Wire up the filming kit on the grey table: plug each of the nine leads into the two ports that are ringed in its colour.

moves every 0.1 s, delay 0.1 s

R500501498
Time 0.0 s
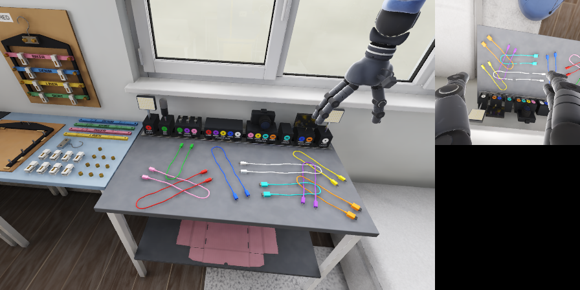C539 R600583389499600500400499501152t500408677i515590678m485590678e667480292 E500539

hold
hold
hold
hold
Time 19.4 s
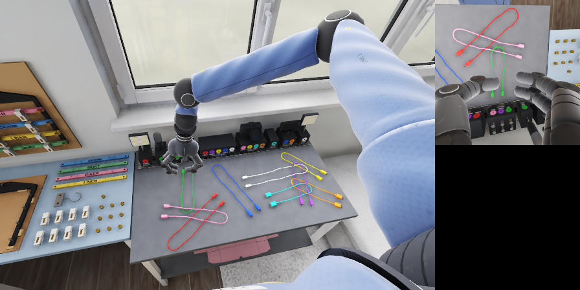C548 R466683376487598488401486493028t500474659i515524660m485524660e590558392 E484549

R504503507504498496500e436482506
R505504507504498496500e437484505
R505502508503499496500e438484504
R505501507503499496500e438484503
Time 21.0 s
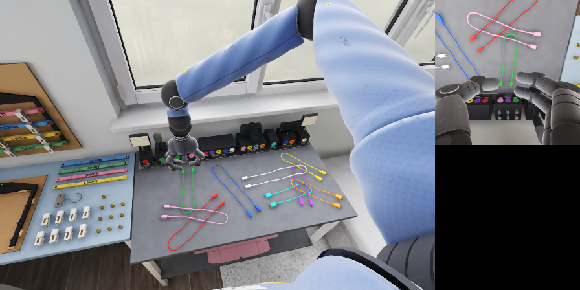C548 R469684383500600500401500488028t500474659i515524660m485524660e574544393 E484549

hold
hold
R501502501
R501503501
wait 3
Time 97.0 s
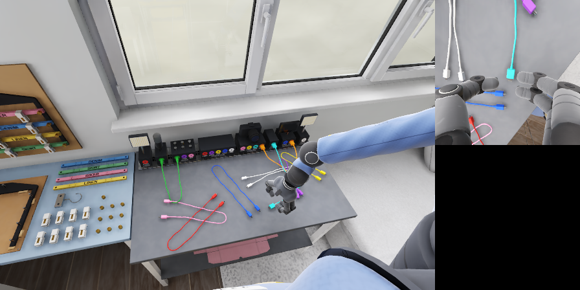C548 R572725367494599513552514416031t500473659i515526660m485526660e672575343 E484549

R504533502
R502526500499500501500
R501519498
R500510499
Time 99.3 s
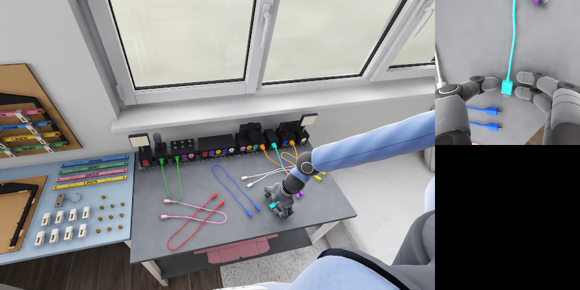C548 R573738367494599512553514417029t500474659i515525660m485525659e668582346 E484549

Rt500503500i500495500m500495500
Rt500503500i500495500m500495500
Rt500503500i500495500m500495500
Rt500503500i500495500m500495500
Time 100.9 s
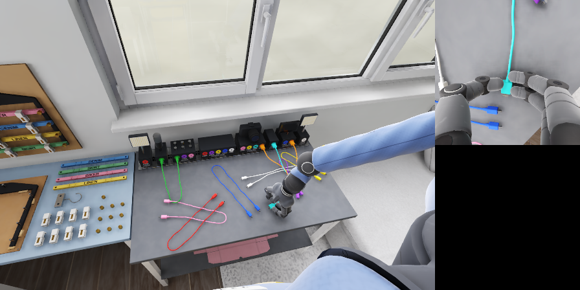C548 R573738367493599513553514417010t500481658i515510660m485517660e669582346 E484549

hold
R500493498
R500481499499501500500
R501474500500505500500
R500473500500510499500
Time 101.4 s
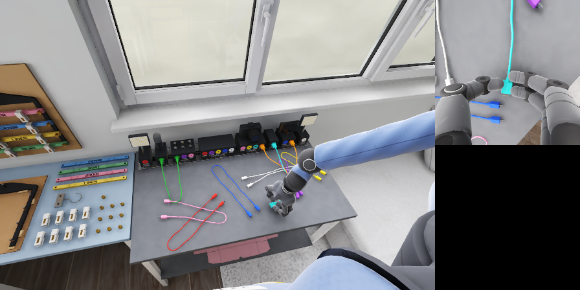C548 R573732367494599513552514416009t500482658i515511661m485517660e670580344 E484549

R499472504499518498500e479489526
R497469511499525498500e472488533
R496472521499529497500e463490541
R495477529499532497500e456492547
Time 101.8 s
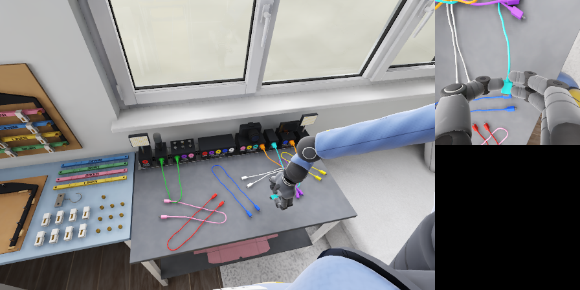C548 R572719370499599514528514405009t500482658i515511661m485517660e672574344 E484549

R493485537499532497500e447494553
R493493540498532497500
R492497542498532497500
R492500544498532497500
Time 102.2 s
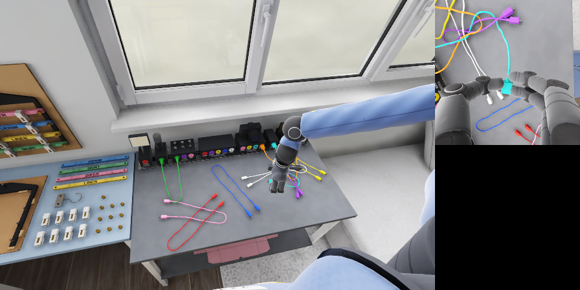C548 R571712385508599511483512402009t500482658i515511661m485517660e664572353 E484549

R492502543498532497500
R493503542497532497500
R492504544497532497500e439501543
R493507543497531498500
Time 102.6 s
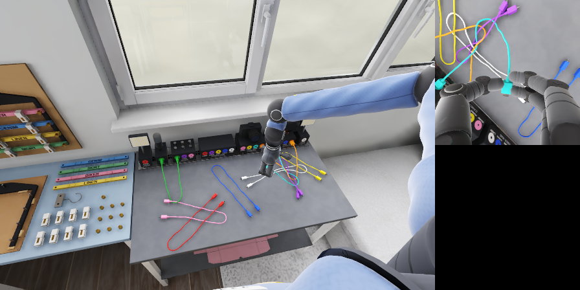C548 R568712403515599502442510419009t500482658i515511661m485517660e651574363 E484549

R492509544498532498500
R494512541498531499500
R493514538498529499500
R495516533498526499500
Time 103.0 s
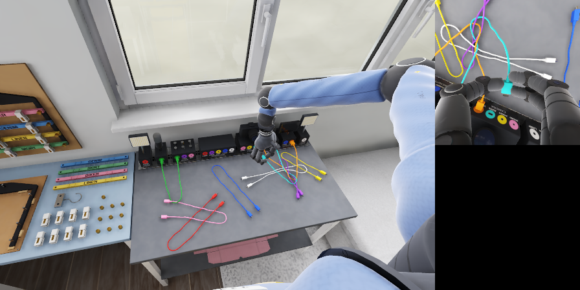C548 R565715420515598491413509452009t500482658i515511661m485517660e637578372 E484549

R494516529499520500500
R496516523500512500500e460504518
R496515520500506500500
R496514518
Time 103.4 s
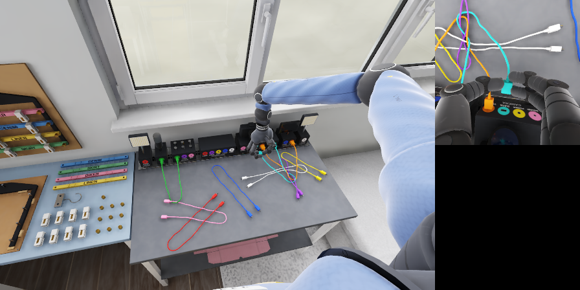C548 R563721431512598485403509475009t500482658i515511661m485517660e626584376 E484549

R498510512
hold
hold
hold
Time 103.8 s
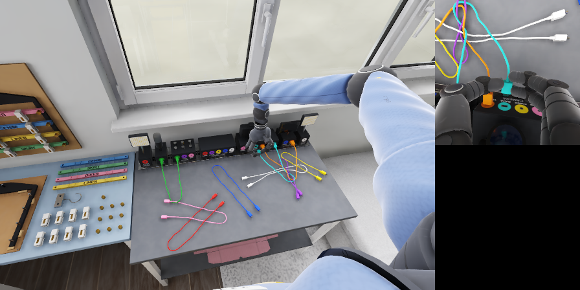C548 R562724435512598485403509476009t500482658i515511661m485517660e621586378 E484549

hold
hold
R500501501
hold
hold
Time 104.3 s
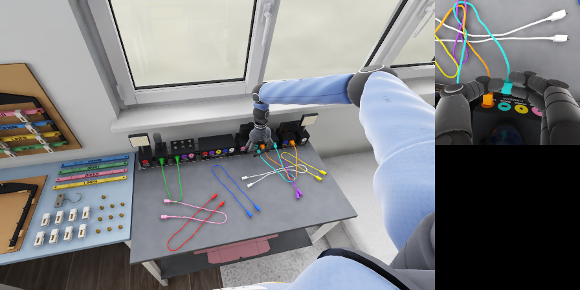C548 R562723435512598485403509476009t500482658i515511661m485517660e621586378 E484549

hold
R499503505
R499504510500499500500
R498505512
R498505511499499500500
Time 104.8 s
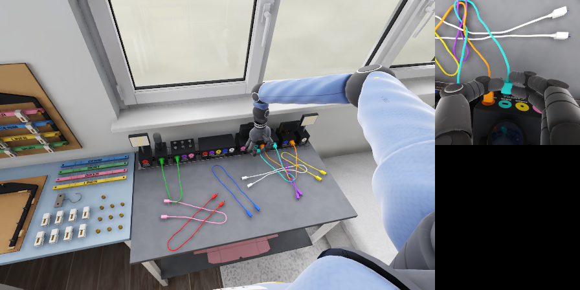C548 R562724437513598486403509476009t500482658i515511661m485517660e619586379 E484549

R498505509
R498504507500499500500
R499504506
R500503505
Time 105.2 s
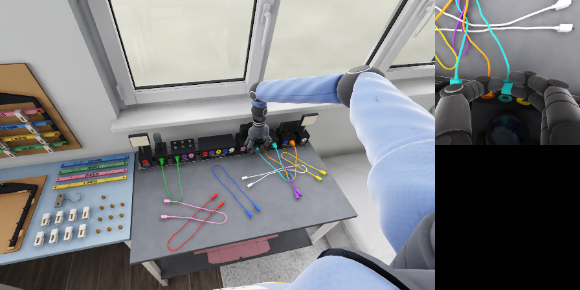C548 R561725440513598485404509474009t500482658i515511661m485517660e614588380 E484549

R500503504
R499502504
R499502505
R499503506
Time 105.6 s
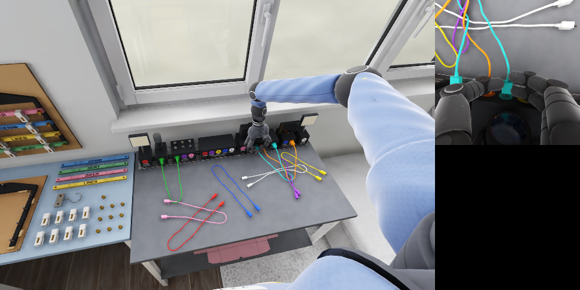C548 R561725442513598485404509474009t500482658i515511661m485517660e613588381 E484549

hold
hold
hold
hold
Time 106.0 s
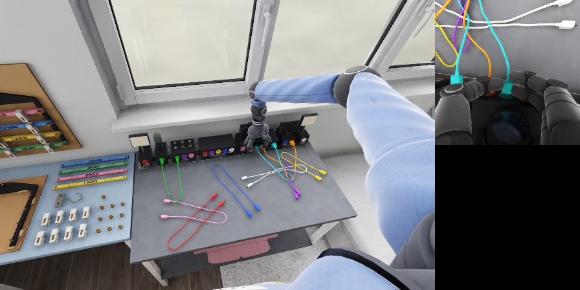C548 R561725443513598485404509474009t500483658i515511662m485518660e612588382 E484549

hold
R497503507502500500500
R497503509503500499500
R496503510504501499500
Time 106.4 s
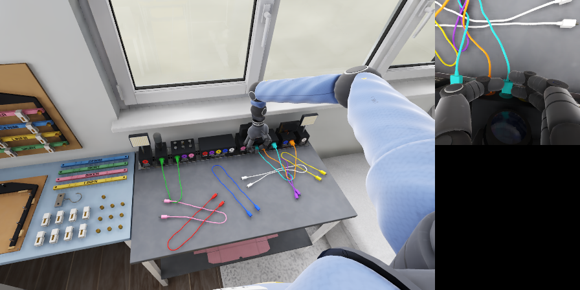C548 R561725444513598487404510474009t500482658i515511662m485518660e613588382 E484549

R496503509504501499500
R496503510504501499500t500521486i500482488m500480489
R495503511t500520486i500494498m500477488
R495502511499502498500
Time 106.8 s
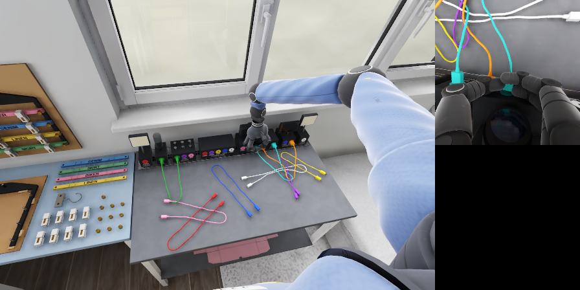C548 R561726445514599493404512473001t500484658i515497653m485519662e615588382 E484549

R495502511496503498500
R495502510498503498500t500521486i500494497m500476487
R495503509501504499500
R497503505502504499500
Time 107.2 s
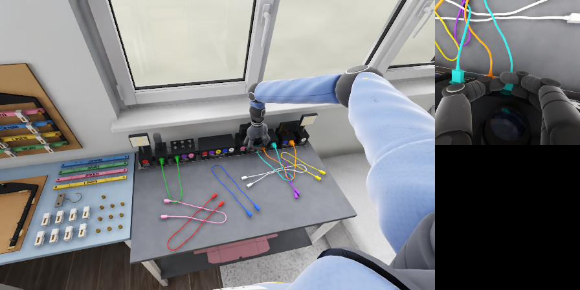C548 R561725446515599492405512471001t500484659i515497654m485519662e613588382 E484549

R498503501501504499500
R498503501
R497502501499504499500
R497502502
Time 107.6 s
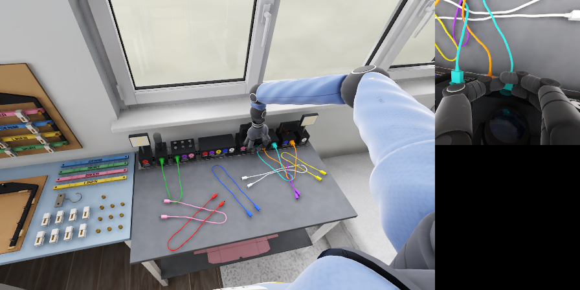C548 R561726445515599495405513473001t500485660i515497655m485519662e617587380 E484549

hold
hold
R498502501t500523484i500493496m500474487
R499502499
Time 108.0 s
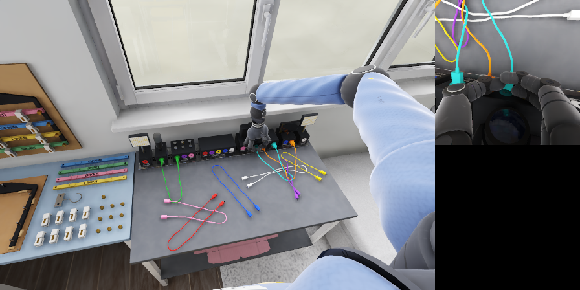C548 R561726444515599495404513474000t500485660i515497655m485519662e617587380 E484549

R500502498
R500503497
R501503496i500492495m500472485
R502502494
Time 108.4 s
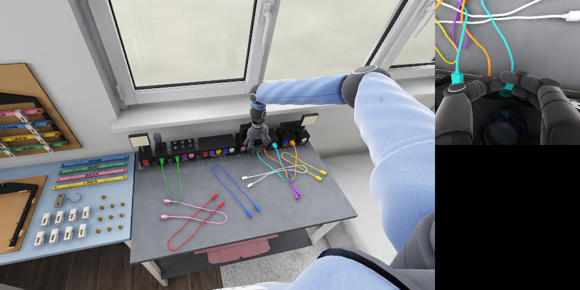C548 R561726443515599494404513475000t500486660i515497655m485519664e617587379 E484549

R502498489500498501500e493486506
R501496483500496502500e499485504
R496499478500494502500
R490505476500493503500
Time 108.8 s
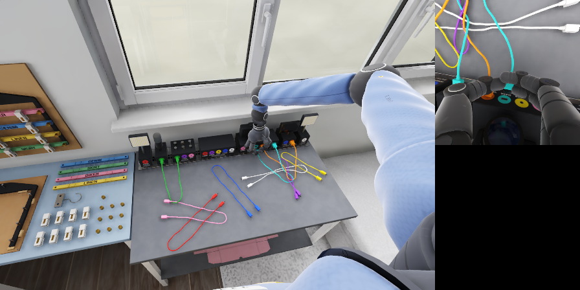C548 R561724437514599495405512471000t500486660i515496656m485519664e622585378 E484549

R486512478500492503500
R484517481500492503500
R486522484499492503500
R489524488499493503500
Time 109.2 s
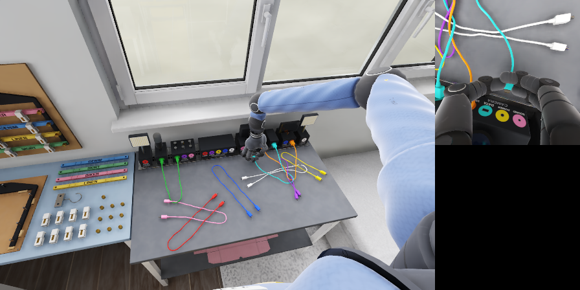C548 R555729429512599497409510461000t500486660i515496656m485519664e625586376 E484549

R494522494500494503500
R498518498500496502500
R501511499500498501500
R500505500500499501500
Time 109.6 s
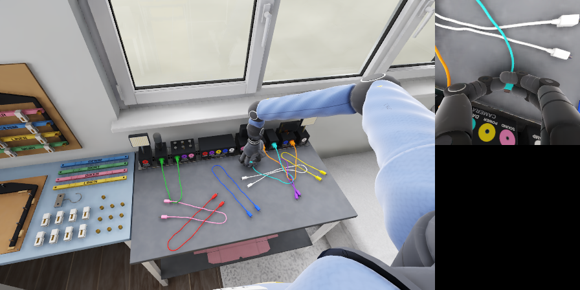C548 R553737427509600498412507454000t500485660i515496656m485519664e624591376 E484549

hold
Rt500522484m500472483
Rt500517489i500494496m500478488
Rt500506497i500498499m500492497
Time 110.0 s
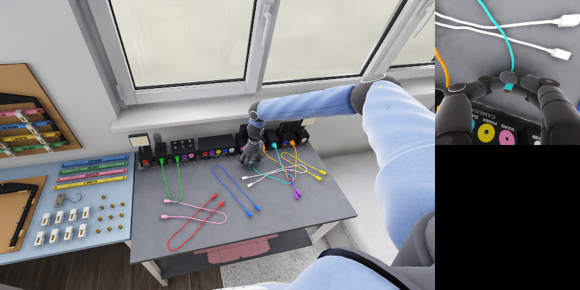C548 R553737427509600498412507453000t500486660i515496656m485519664e624591376 E484549

Rt500499500i500501500m500501500
Rt500498500i500502500m500502500
Rt500497500i500503500m500504500
Rt500495500i500505500m500505500
Rt500489499i500519502m500509498
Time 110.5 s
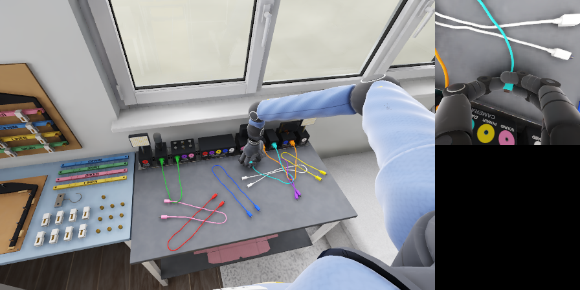C548 R553737427509600498412507453004t500483660i515498656m485521664e624591376 E484549

R500501499t500488499i500525503m500508497
Rt500493499i500522503m500503497
Rt500498499i500517503m500499498
Ri500513503m500497499
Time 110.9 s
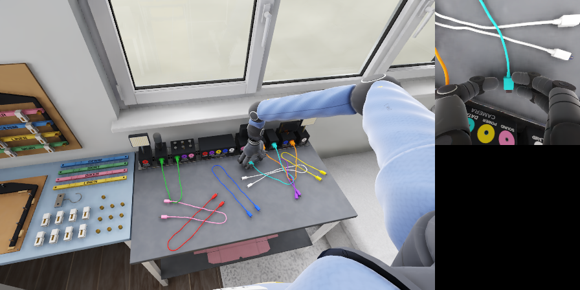C548 R553737427509600498412507453030t500472659i515519657m485529661e625591375 E484549

Rt500501500i500506502
Ri500499501
Ri500496500
R500501500
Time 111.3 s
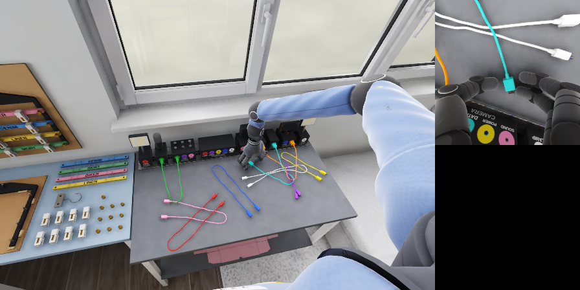C548 R553737427509600498412507453033t500472659i515530660m485526660e624591375 E484549

hold
R500499500
R500491500
R500481500e487481511
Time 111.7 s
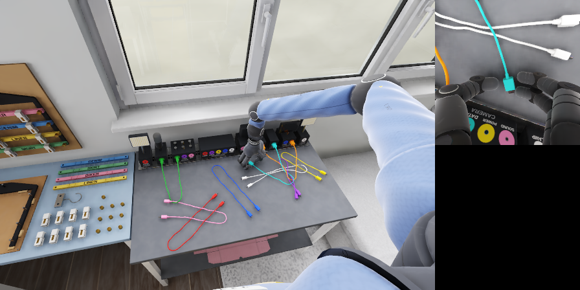C548 R553736427509600498412507453031t500473659i515526660m485526660e625591375 E484549

R500472500501503503500e497477508
R501470499501506505500
R501481498501506506500
R498496498501505506500
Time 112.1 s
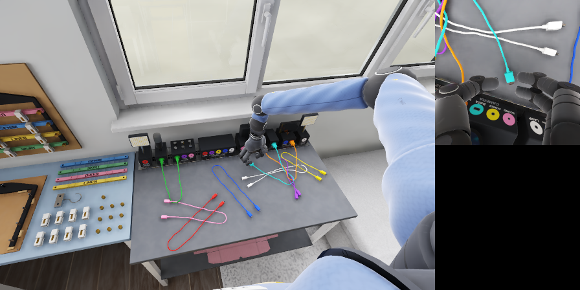C548 R553725427505600499410505457031t500473659i515526660m485526660e632584374 E484549

hold
hold
hold
hold
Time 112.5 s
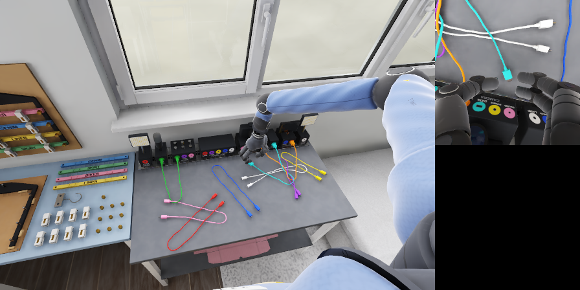C548 R552724427500600501408500461031t500473659i515526660m485526660e635584372 E484549

hold
hold
hold
R500503499
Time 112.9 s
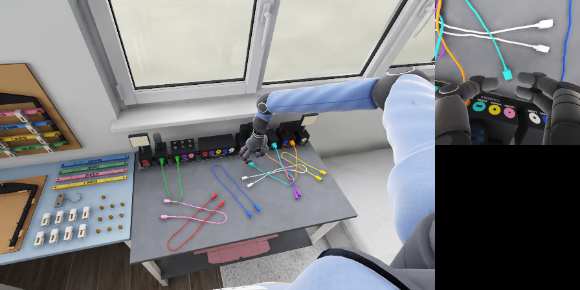C548 R552724427500600501408500461031t500473659i515526660m485526660e635584372 E484549

hold
hold
hold
R501507499500494498500
R503514499501486496500
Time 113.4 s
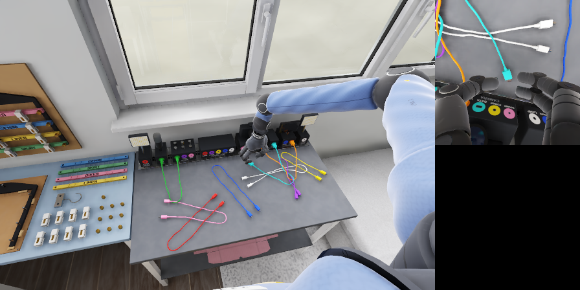C548 R552724426500600500408500461031t500473659i515526660m485526660e635584372 E484549

R503521499503479495500
R504524498504475494500
R502522498504477494500e466499517
R501519498503482496500e468498516
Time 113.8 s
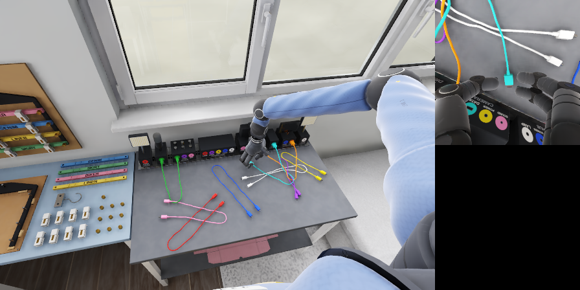C548 R554731426507600505422508438031t500473659i515526660m485526660e631586374 E484549

R501518499502490498500
R501518499
R500512500
hold
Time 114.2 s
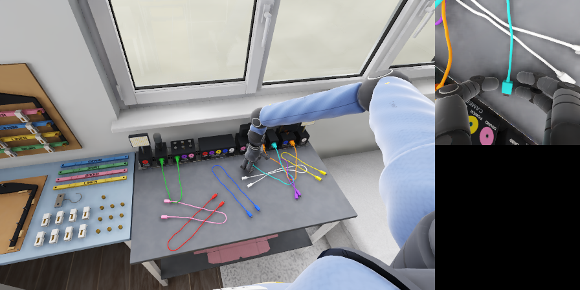C548 R554738426510599510434514426031t500473659i515526660m485526660e628588375 E484549

hold
R500501500i500501501m500501502
R499498500
Rm500502502
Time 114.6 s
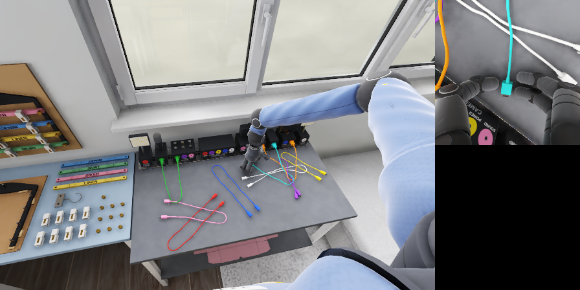C548 R554738426510599510434514426031t500473659i515526660m485525659e628588375 E484549

Rm500501500
R500503499500500500500
R500504500m500499499
R500506500
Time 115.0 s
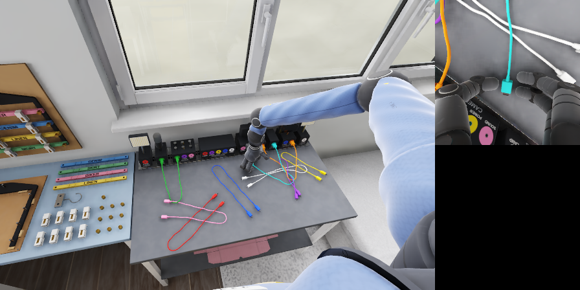C548 R554738426510599510434514426031t500473659i515526660m485527661e628588375 E484549

R500506500
hold
hold
R501503500t500505500i500496501m500496501
hold
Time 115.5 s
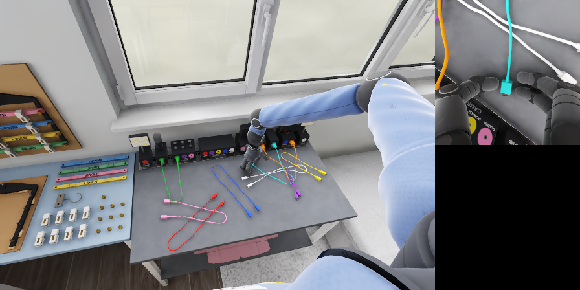C548 R553738426510599510434514426030t500473659i515526660m485525659e627589375 E484549

Ri500495500m500496501
Rt500503500i500495500m500496501
R501502499t500503500i500495500m500496500
Rt500503500i500495500m500495500
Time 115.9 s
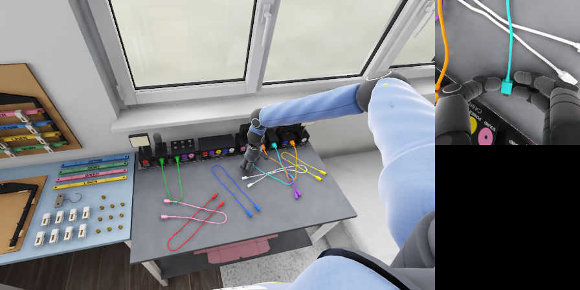C548 R554738426510599510434514426020t500478659i515520660m485521660e627588375 E484549

Rt500503500i500495500m500495500
Rt500499499i500495500m500501500
Ri500495500m500501500
Ri500495500
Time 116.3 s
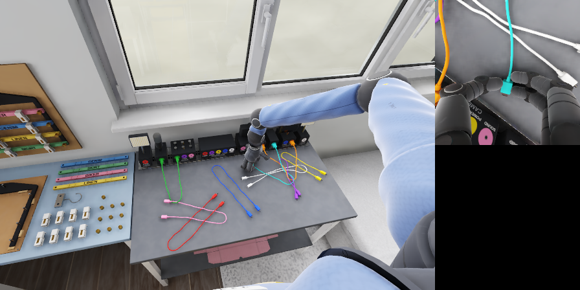C548 R554738426510599510434514426014t500480659i515515660m485517660e628588375 E484549

Ri500495500
Ri500495500
Ri500495500
Rt500505499i500498498m500497499
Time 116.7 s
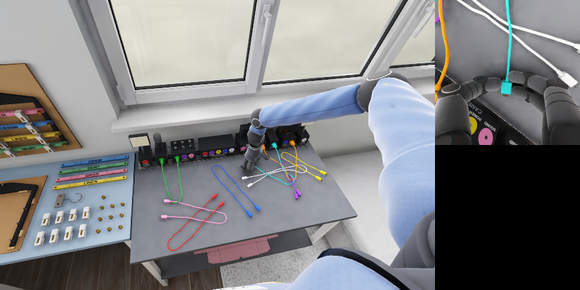C548 R554738426510599510434514426013t500478658i515509661m485518660e628588375 E484549

Ri500498498
Rm500497499
Rt500505498i500497498m500496499
Ri500496498
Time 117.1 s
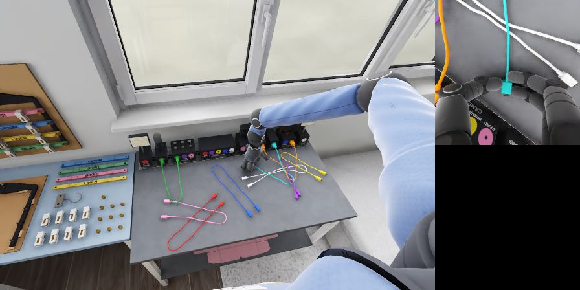C548 R554738426510599510434514426011t500480659i515509660m485518660e628588375 E484549

Rt500506498
Ri500495497m500495498
hold
R500496500t500507497i500494497m500494498
